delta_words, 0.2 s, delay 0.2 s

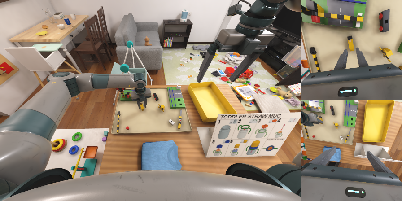R 267 273 320, 0 100 0, 100 0 2, 128. L -64 640 424, 0 100 0, 96 0 27, 34. Camera 694, 0 80 60, 100 0 0

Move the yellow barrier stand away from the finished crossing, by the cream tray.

R right 0 tipaway 0 L left 1 down 32 away 1 tipaway 0
